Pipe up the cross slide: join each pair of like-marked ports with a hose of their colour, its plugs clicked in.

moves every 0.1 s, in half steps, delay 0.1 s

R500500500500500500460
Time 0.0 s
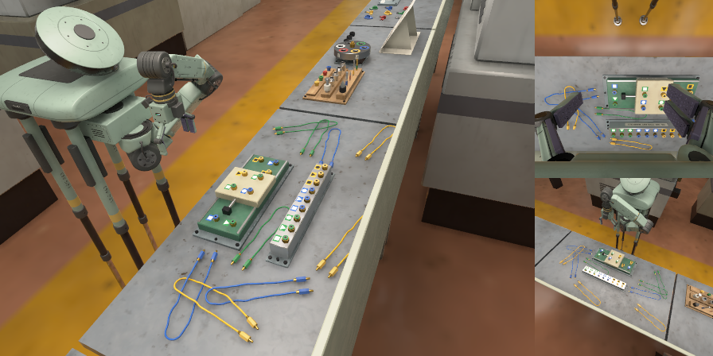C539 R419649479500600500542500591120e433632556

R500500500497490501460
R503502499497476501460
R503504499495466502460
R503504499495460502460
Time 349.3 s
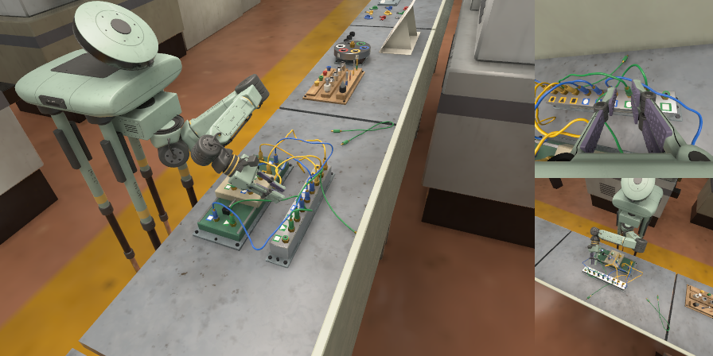C539 R493680451577563491469525408024e475642541

R504458502529528497500e499502511
R505458503529528497500e510518507
R508460502529528497500e503508506
R509460500527526496500
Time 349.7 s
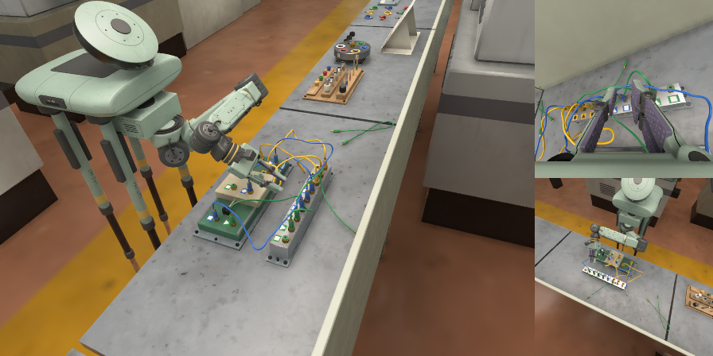C539 R494670451576563488450546427024e474642544

R509458500529528497500
R512460499529528497500
R517462498527528496500
R520464497528528494500e498498504
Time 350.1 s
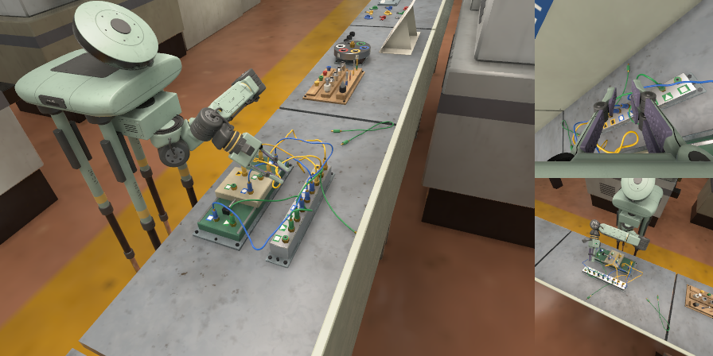C539 R496661451575564486439561449024e471638546

R524466497528528494500e512518495
R531474496528528494500e513520493
R537480494528528494500
R538486493528528494500
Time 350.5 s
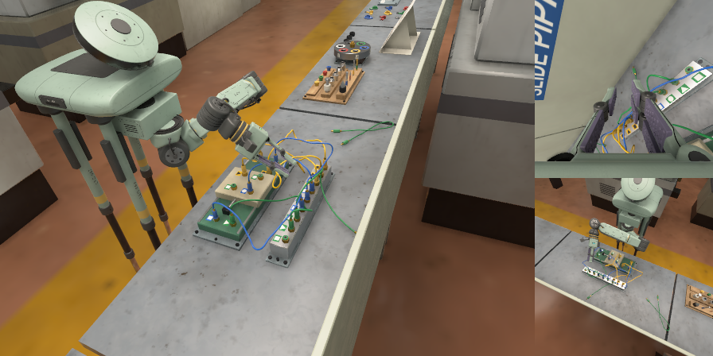C539 R503655450575565483433571477024e473641545

R540492492528528494500
R542498493526528493500e507512499
R542500493526528493500e520532492
R540506492528528494500e518530491
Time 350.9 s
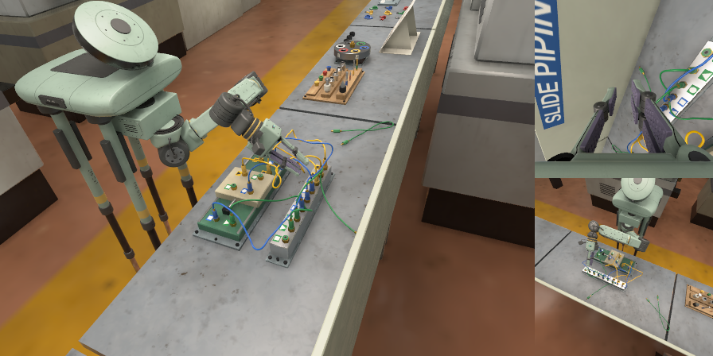C539 R511654448574565481434575502024e473641545

R538512493526528493500
R533518492526530493500
R531524493526528493500
R525530495527528491500
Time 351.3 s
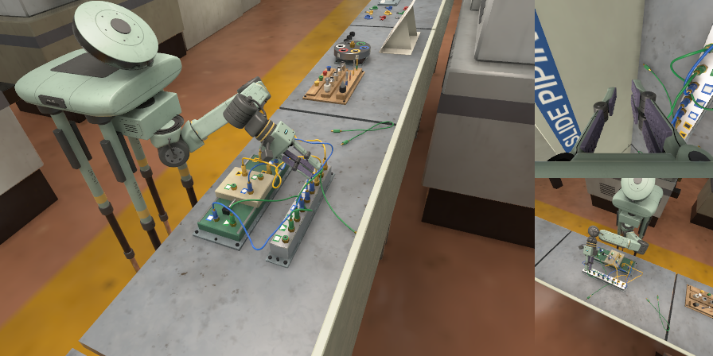C539 R518657447572566479441575531024e476646545

R522532496527528491500
R520534497526528493500
R518536496526528493500
R516538495527530491500
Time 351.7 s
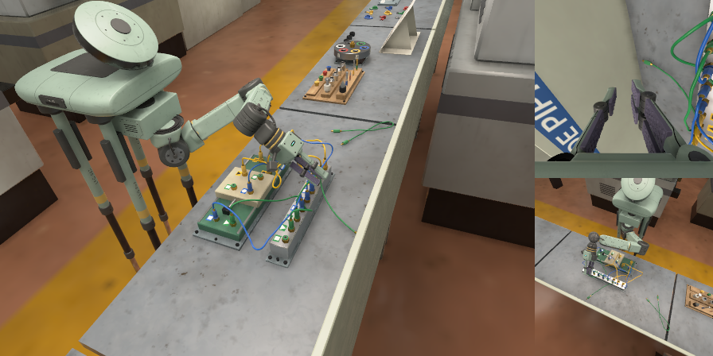C539 R524665446571566477456568559024e476648547

R515538497525530491500
R515536497524528492500
R515536497524528492500
R516536495525530491500
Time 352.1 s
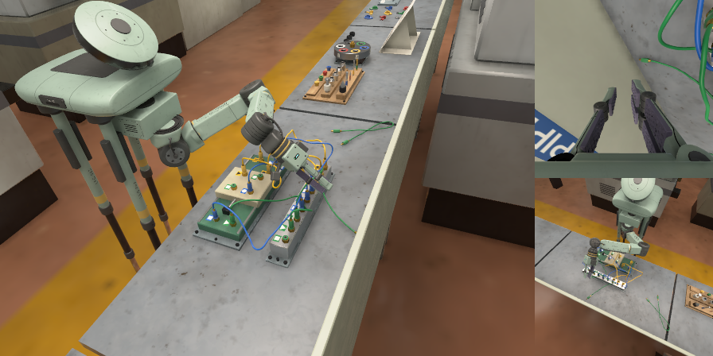C539 R527672445571566474473558576024e477650548

R515538497527530491500
R515536497525528491500
R516536495525528491500e505516503
R519536494525528491500
